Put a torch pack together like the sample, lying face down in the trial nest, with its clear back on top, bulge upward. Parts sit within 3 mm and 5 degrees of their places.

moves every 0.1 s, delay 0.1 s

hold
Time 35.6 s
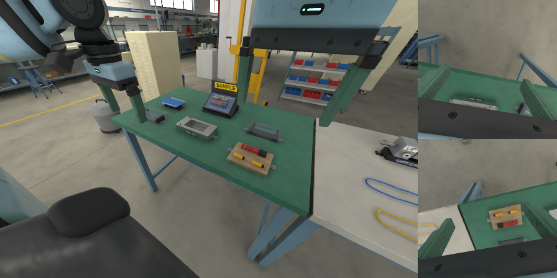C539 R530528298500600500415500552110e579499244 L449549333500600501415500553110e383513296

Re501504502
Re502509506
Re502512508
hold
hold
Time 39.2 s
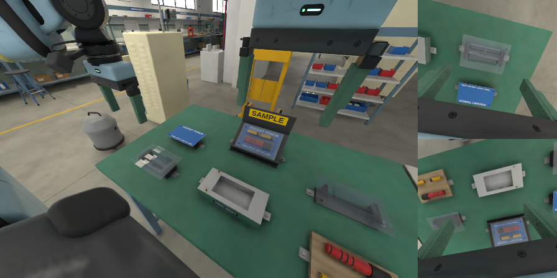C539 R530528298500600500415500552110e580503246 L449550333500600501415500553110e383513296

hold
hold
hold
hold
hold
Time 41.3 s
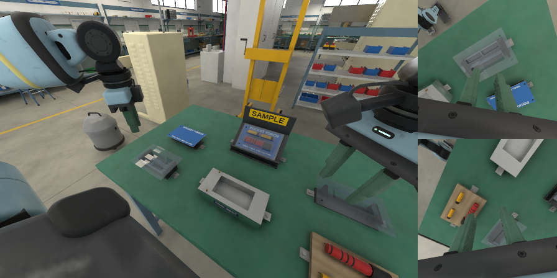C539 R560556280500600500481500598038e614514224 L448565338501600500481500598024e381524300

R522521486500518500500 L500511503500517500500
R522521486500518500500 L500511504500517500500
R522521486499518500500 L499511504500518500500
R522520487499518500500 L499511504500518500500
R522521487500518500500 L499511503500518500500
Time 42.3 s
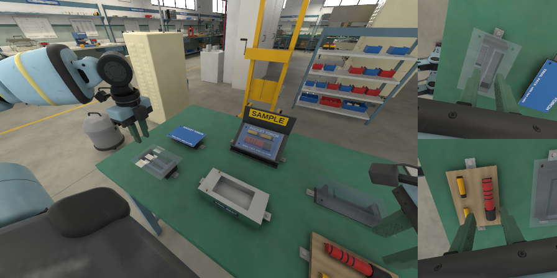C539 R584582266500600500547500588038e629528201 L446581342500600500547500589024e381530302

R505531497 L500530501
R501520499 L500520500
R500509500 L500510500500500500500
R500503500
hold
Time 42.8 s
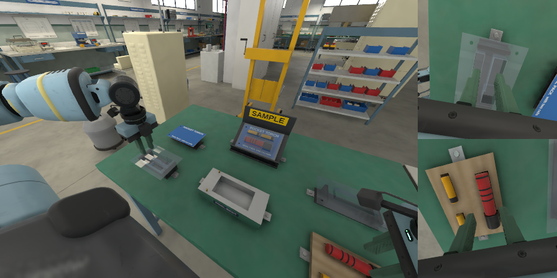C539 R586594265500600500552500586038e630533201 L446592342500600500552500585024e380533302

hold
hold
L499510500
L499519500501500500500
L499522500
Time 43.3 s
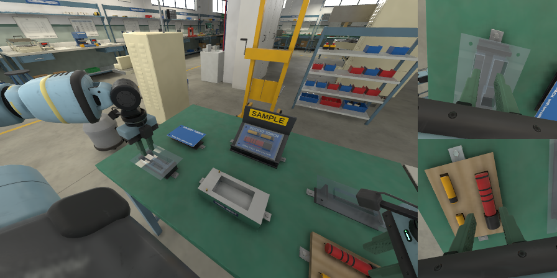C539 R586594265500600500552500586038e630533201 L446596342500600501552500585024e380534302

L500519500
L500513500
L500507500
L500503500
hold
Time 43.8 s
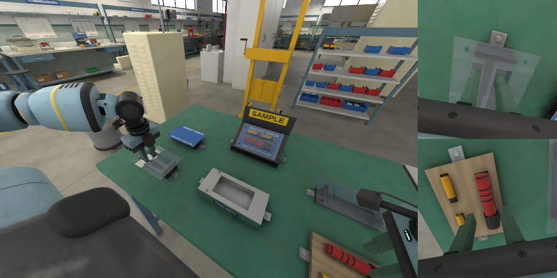C539 R586594265500600500551500586038e630533201 L446602342500600501552499585024e380535303

hold
L500500500500500499491
hold
hold
hold
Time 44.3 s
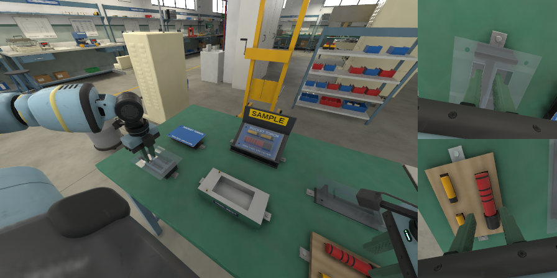C539 R586594265500600500551500586038e630533201 L446602342500600501552499585018e380536302

L500498500
L500490500500500500496
L501479500
L504468498
L511464494
L525475487e516470508
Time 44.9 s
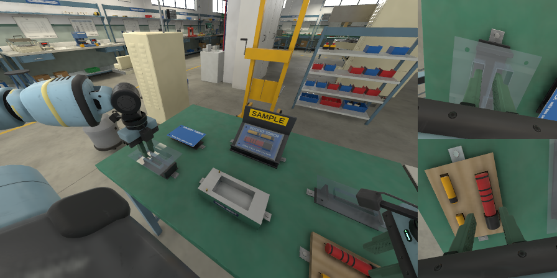C539 R586594265500600500551500586038e630533201 L448592342501600501552498585018e381532302

L538490481500499501500e526464514
L544498479
L545500479499500500500
L545500478
L545500478
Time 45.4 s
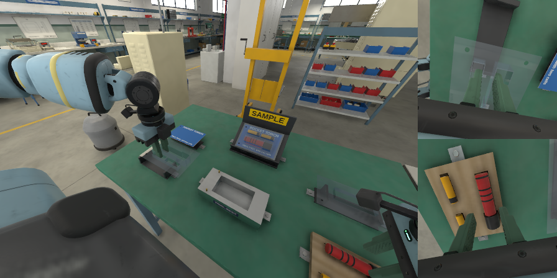C539 R586594265500600500552500586038e630533201 L469587331499600501552500585018e400512311

L545500478
L546500479
L546501479500499500500e547489512
L546501479e543504516
L545501479e540514518
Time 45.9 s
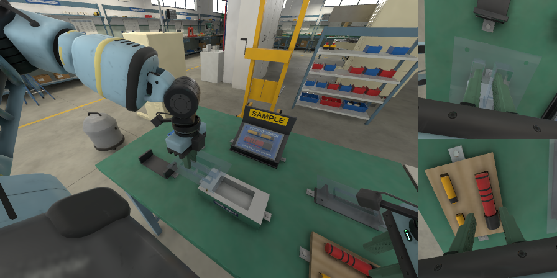C539 R586594265500600500551500586038e630533201 L495587319499600501552500586018e425504318

L543502480e539518517
L535506484e534518513
L525510489e525518510
L513509495e513515507
L504506498e505510504
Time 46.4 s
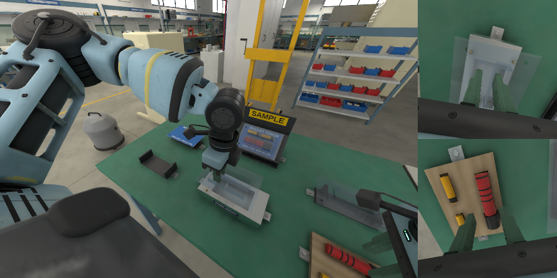C539 R586594265500600500551500586038e630533201 L514590310500600500551500586018e441514325

Le499505502
L499501500500501500500
hold
hold
L503507498e503509504
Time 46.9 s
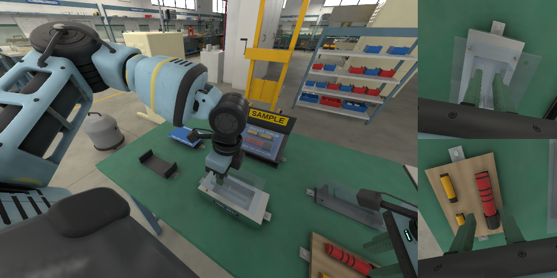C539 R586594265500600500551500586038e630533201 L514591310500600500552500585018e441515325

R500501500 L505514495500501499500e505518507
R501509501 L504518496e505517506
R501516501500500499500 L502518499e502518506
R501519501 L500515500e501517505
R501517501 L500511500e499513504
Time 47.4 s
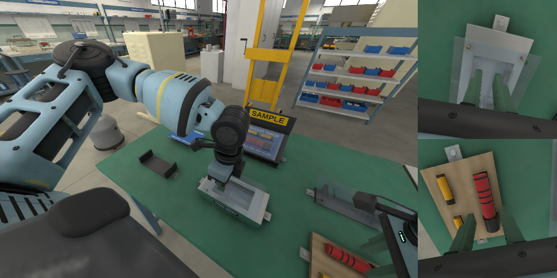C539 R587599265501600500551500586038e630535202 L516599309501600500553500585018e443524328

R500512500 L500507500e500507502
R500507500 L500505500e501504501
hold
hold
hold
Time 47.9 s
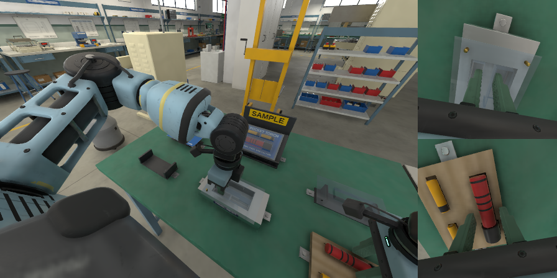C539 R587604265501600500552499586038e630537202 L516602309501600500553500585018e443527329

R500500500500500500480 L500501500500500501510
L500501500500500501506
hold
hold
R500494500 L500494500
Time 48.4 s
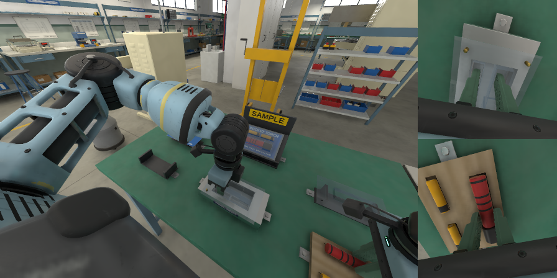C539 R587604265501600500551499586021e630537202 L516603309500600500553500585024e443527329

R500483500500500500497 L500485500
R493474505500500500497e497484504 L497476504
R482470513e491480519 L493471513
R471475522e487482531 L487476525500500500540
R462487528 L481487536499500500540
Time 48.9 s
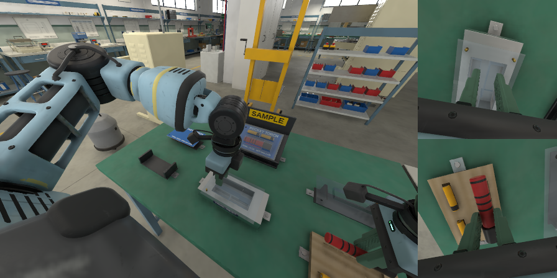C539 R579591271501600500552499586021e626529210 L513591315500600500553500585025e437522328

R457496532 L478495542499500500540
R455498533 L477498544500500500540e474509499
R456498532501500501497 L477498544501500500540e478510499
R456498532501500501497 L478497544500500500540
R456498531500500500497 L478497544500500500527
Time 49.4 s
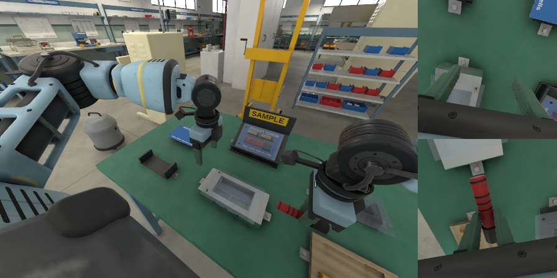C539 R555590288500600500552500586021e611527235 L500589339500600499553501585097e423526327

R456498531 L477498544
R456497532e459498534 L477497544
R457498532e457499531 L478497544501499500500
R461501528501500500497e461502525 L478498544
R469506523 L478499544
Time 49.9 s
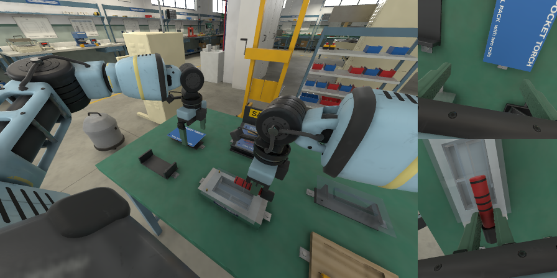C539 R531589305501600500552500586021e588527253 L487587363500600499552500585110e419528326

R481508515501500501497 L481504537
R492507506500500501497 L488511525
R499505501500500500497 L494513513
R501503500501500500497 L498510505
R500500500501500500497 L500505501
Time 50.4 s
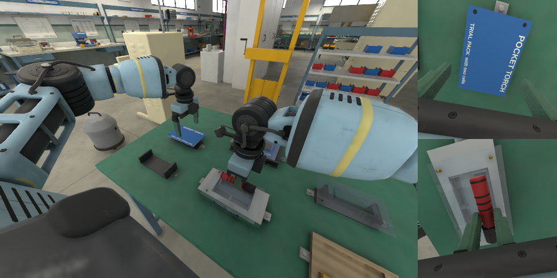C539 R526592308500600500552500586021e583530257 L480592375500600500552500585110e420531327

R500499500500500500497
hold
hold
R500507499 L500500500
R500513499
R500514500500501500497
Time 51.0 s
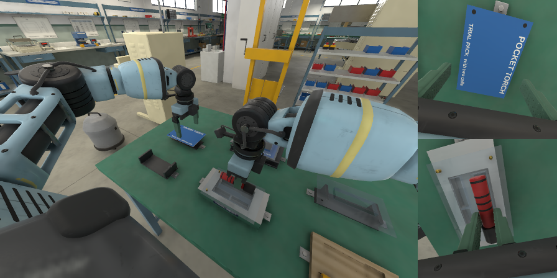C539 R526594308500600500552500586021e583531257 L480592375500600500552500586110e420531327

R500512500500500500497
R500509500500500500500
R500505500500500500507
R500502500
hold
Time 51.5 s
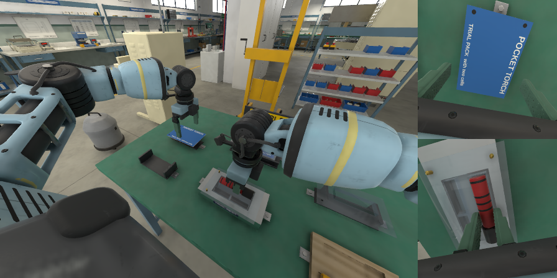C539 R526599308500600500552500585028e583533257 L480592375500600500552500586110e420531327

hold
R500499500
R500491499
R502482497
R511480486
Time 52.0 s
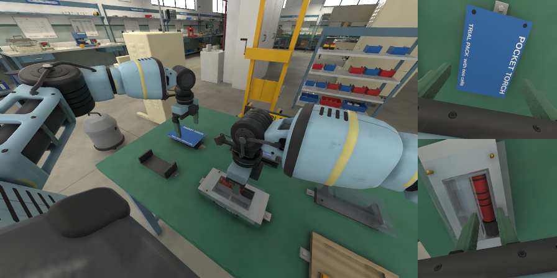C539 R526596308500600500552500586028e583531257 L480592375500600500552500586110e420531327

R521484475
R528492467
R531499463e537492473
R532501462
R531501462
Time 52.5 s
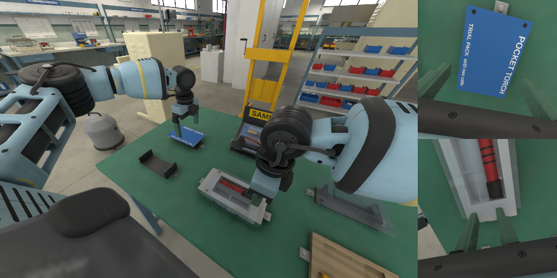C539 R539591292500600501552499586028e602526244 L480592375500600500552500586110e420531327

R532501462
R532501462
R532501462e530500461
R532502462e527500459
R531503462e525502457
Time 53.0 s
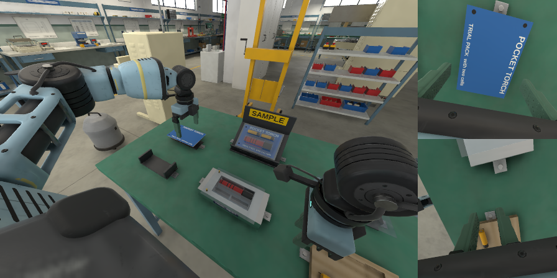C539 R557591272500600501552499585028e619526223 L480592375500600500552500586110e420531327

R529505465e522506458
R521510474e515508469
R512515484 L500501500
R505512494
R502508499
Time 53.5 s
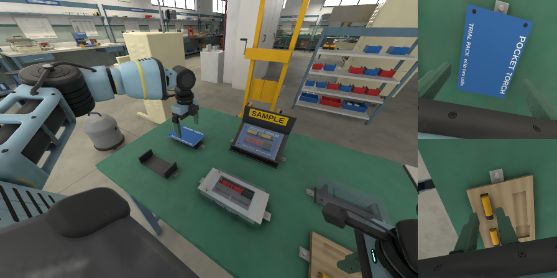C539 R568596258500600500552500585028e627530208 L480592375500600500552500586110e420531327

hold
hold
hold
R500506500
R501513499
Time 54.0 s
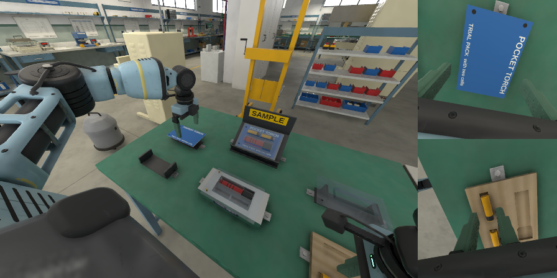C539 R569598258500600500552500585028e627531209 L480592375500600500552500586110e420531327

R501515499501500500500
R501514499
R500509500
R500505500
R500502500
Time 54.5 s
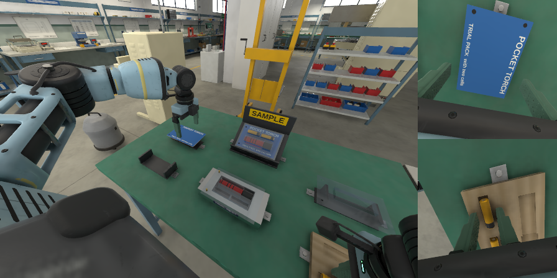C539 R569604257500600501552499585028e628535209 L480592375500600500552500586110e420531327

hold
R500500500500500500482
hold
hold
hold
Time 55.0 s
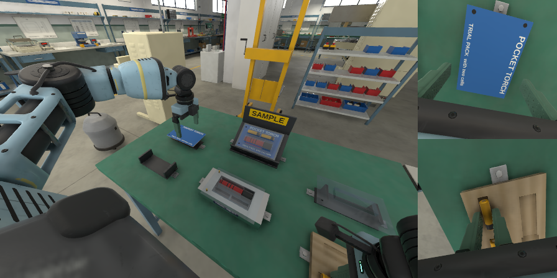C539 R569605257500600501552499585014e628535209 L480592375500600500552500586110e420531327

R500498500
R500489501500500500497
R498479502500500500497e496484501
R488474511500500500506e491482514
R476474521e484484530
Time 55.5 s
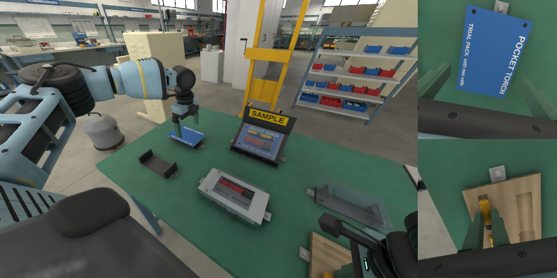C539 R568599258500600501552499585013e626530211 L480592375500600500552500586110e420531327

R467483529e477487542
R462492533e471490547
R460497534500500500500
R460497534
R460496535
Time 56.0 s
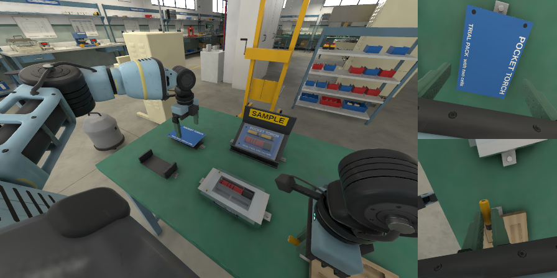C539 R548592275501600500552500585013e610526235 L480593375500600500552500586110e420531327

R460496535
R460497535
R460497535e458499530
R460497535
R461497533
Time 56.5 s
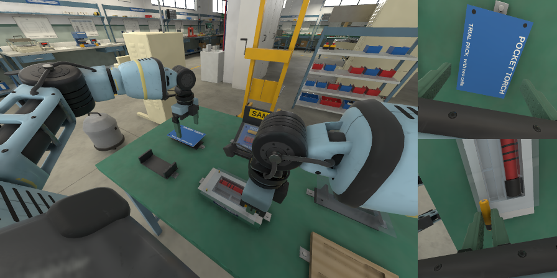C539 R526590294501600500552500585013e587526253 L480592375500600500552500586110e420531327

R468502528
R477507521
R489508511
R498507504
hold
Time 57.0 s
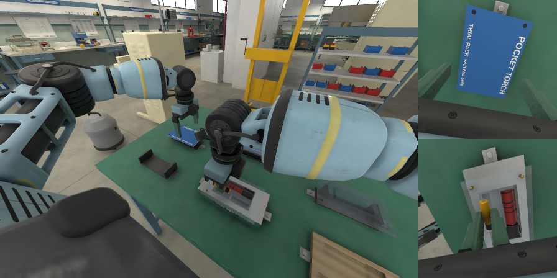C539 R513592305500600500552500585013e575529259 L480592375500600500552500586110e420531327

hold
R500500500
hold
R500501500
R500506500
R500512500
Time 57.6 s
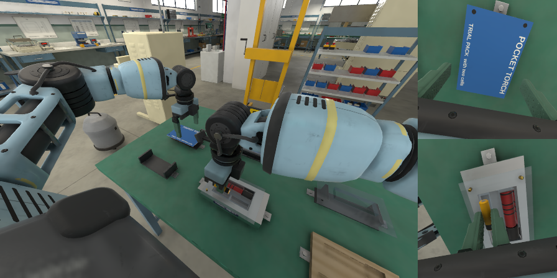C539 R513593305500600500552499585013e575530260 L480592375500600500552500586110e420531327

R500513500
R500510500
R500506500
R500504500500499500510
R500502500500499500507
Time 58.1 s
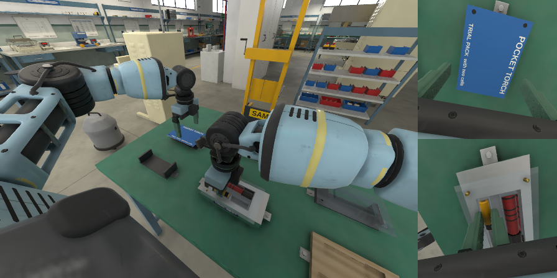C539 R513598305500600500551499586023e575533260 L480592375500600500552500586110e420531327

R500499500
R501490499
R504481497500500500505
R515481488
R527485478
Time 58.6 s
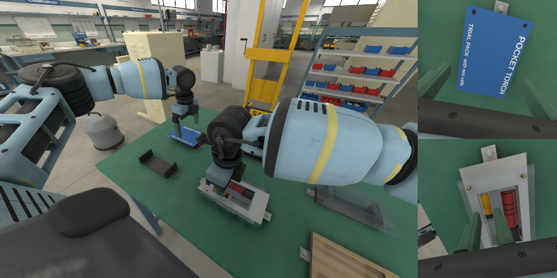C539 R516592303500600501551499586028e579529258 L480592375500600500552500586110e420531327

R536492472e539489479
R539498469e543491474
R540501468e542496472
R540501467499501500500e540499470
R540501467e538499467
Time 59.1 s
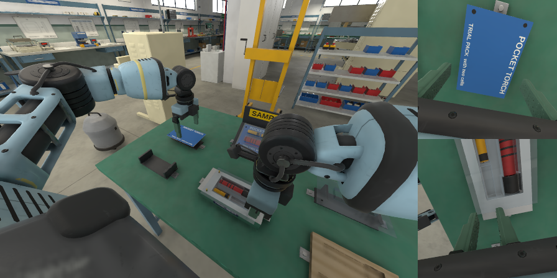C539 R537591286500600501552499586028e601526244 L480593375500600500552500586110e420531327

R540501468e536498464
R540501468
R540501468
R540501468
R540501468
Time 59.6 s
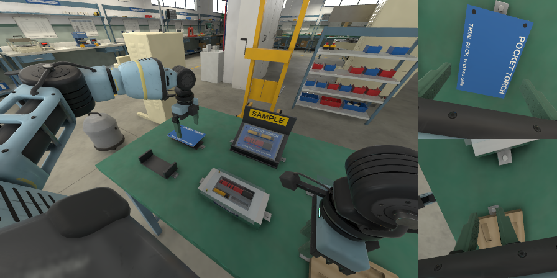C539 R559591268500600501552499585028e620527222 L480593375500600500552500586110e420531327

R540501468e523503450
R539501468
R539502468
R537504470
R528510477
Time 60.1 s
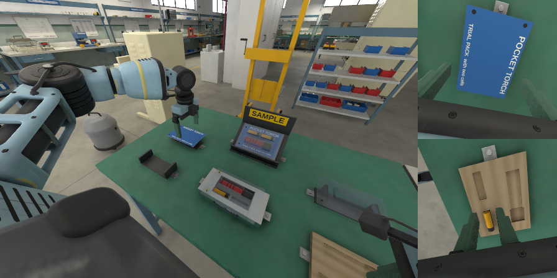C539 R581592251500600501552499586028e631532192 L480593375500600500552500586110e420531327

R517515486
R508513494
R503508499
R500504500
hold
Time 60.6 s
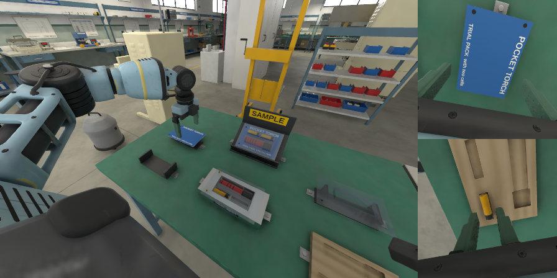C539 R586598247500600500552500586028e632536186 L480593375500600500552500586110e420531327

hold
hold
R500506500 L499508501
R499512500e501502501 L498517502
R499514500e500501502 L497521501e497511501
R499512500e500503503 L498519501500500499500
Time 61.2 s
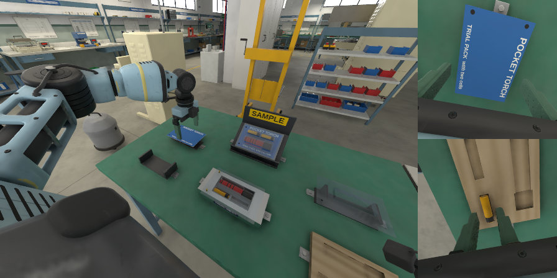C539 R585602247500600500552500586028e632537187 L480598376500600500552500586110e420534327

R500508500501500500500 L499513500
R500504500 L500506500
R500502500 L500503500
hold
hold
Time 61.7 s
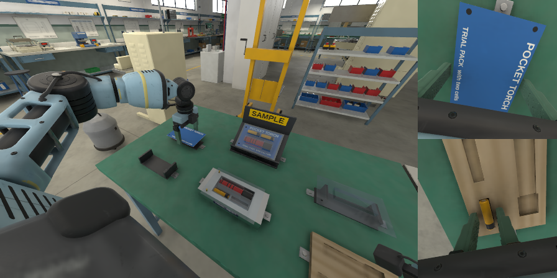C539 R585605247500600501552499586028e632538187 L479602376501600500552500586110e420535328

R500500500500500500482 L500500500500500500488
hold
hold
hold
R500499500
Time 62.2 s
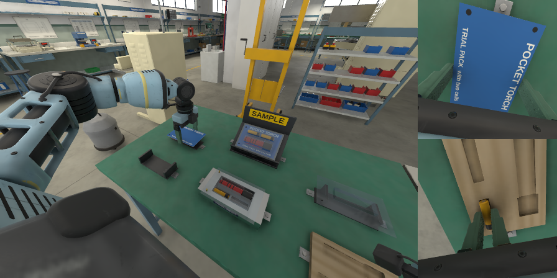C539 R585605247500600501552499586013e633538187 L479602376501600500552500586101e420535328

R500490500500500500497 L500497500
R498480502500500500497 L500492500
R490474509500500500497 L500486499500499500500
R480474517500500500506 L500481500500496500500
R471483525e490482543 L500476501500490500500
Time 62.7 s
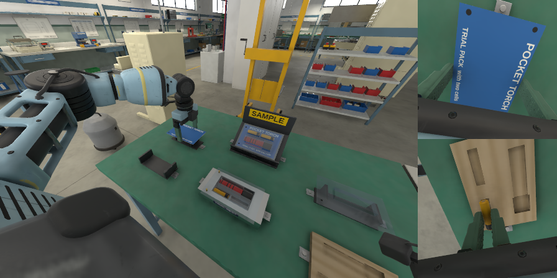C539 R581594251500600501552499585013e631533193 L479597376501600500550500587101e419533327

R464493530499500500500 L500476500500483500500
R462496533 L500485500500472500500
R462497533 L500495500500461500500
R462497532e475492548 L500500500500453500500e500499500
R462497532e472491545 L500500500500449500500
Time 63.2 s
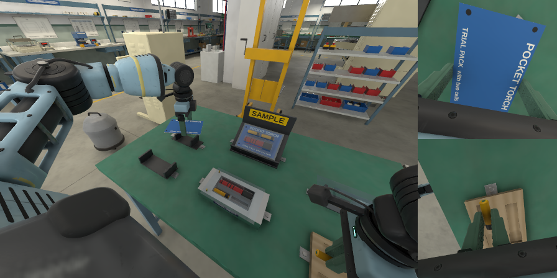C539 R560591268501600500552500585013e620527221 L479590376501600500491500600101e419529326

R462497533 L499500500500447500500
R462497533 L500500500500447500500
R462497532 L501500500500447500500
R462498532 L500500500500446500500e501498500
R462498532 L499500500500446500500
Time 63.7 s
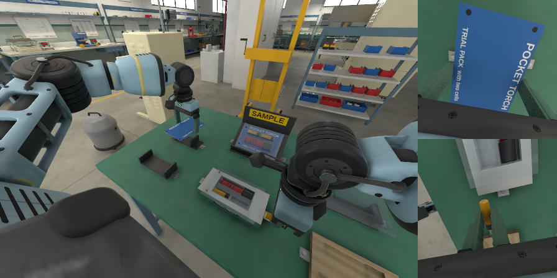C539 R539590286500600500552500585013e602526243 L480590376500600500410500545101e420528326

R464498531 L499500500500448500500
R471503525 L500499500500452499500
R480508517 L500500500500459499500
R490509509 L500500500500470500500e500500500
R498506503e496499502 L501500500500481500500
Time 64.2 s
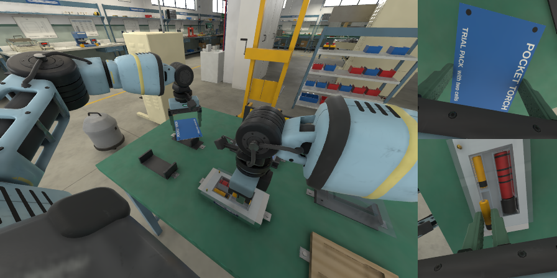C539 R525592298500600500552500585013e588529254 L479590376501600500406501465101e420526326

R501503500e499498500 L500500500500491500500
hold
hold
hold
R500506500
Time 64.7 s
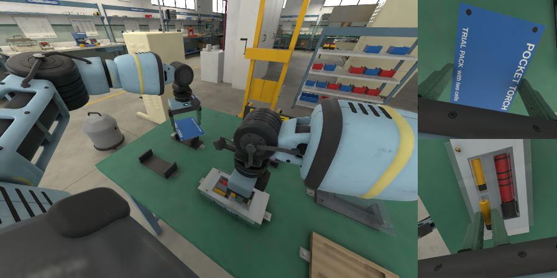C539 R525592298500600500552500586013e588528254 L479589376501600500409501458101e420526326

R500511500
R500512500
R500510500
R500507500
R501504500500500500510
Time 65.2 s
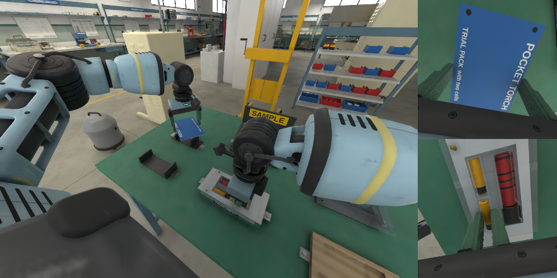C539 R525598298500600500552500586013e588531254 L479589376501600500409501458101e420526326

R501502500500500500507
hold
hold
R500498500
R500489500
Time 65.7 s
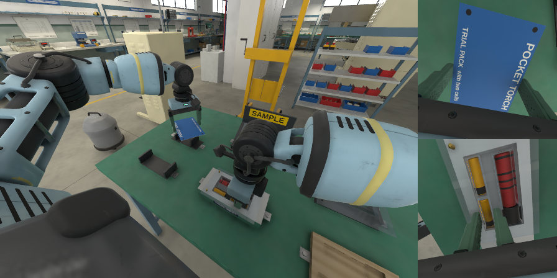C539 R525598298500600500552500586020e588531254 L479589376501600500409501458101e420526326

R499480501501500502540
R498476504504500507540
R498477506507500512540 L501499499500499500500
R498479508509501514540 L504497495498498498500
R497480508509500515540 L507493490496497495500
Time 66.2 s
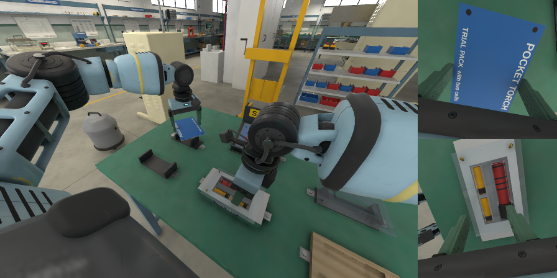C539 R524586300485598510552500585073e595529250 L480589375502600499410501456101e420526326

R497480508509500515537 L510489484494496491500
R498480508509500515500 L513486480492495488500
R497480508510500516500 L515484478490494487500
R497480508510500516500e519509485 L516483477489494487500
R498479508509500515500 L517482477489494487500
